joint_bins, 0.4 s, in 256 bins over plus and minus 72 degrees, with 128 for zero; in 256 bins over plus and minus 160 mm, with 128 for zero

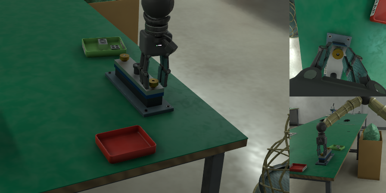R joints 128 4 43 89 138 58 137, 765 91 94, 0 0 -100, 99 11 0, 42. Torso joints 460. Base. Camera 1085 1313 716, -21 -86 -47, -98 21 4

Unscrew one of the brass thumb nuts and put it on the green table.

128 128 128 128 128 129 128 0 128 128 128 128
